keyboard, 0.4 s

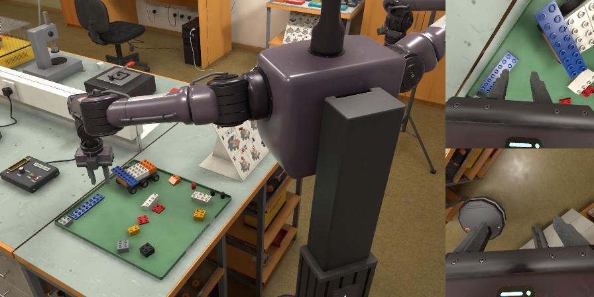R 561 667 1367, 0 100 0, 95 0 32, 110. L -431 882 1101, 0 100 1, 100 0 4, 35. Base. Camera 970, -2 57 82, 100 3 0

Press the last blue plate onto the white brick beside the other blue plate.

L> a44 f29 s37 e29
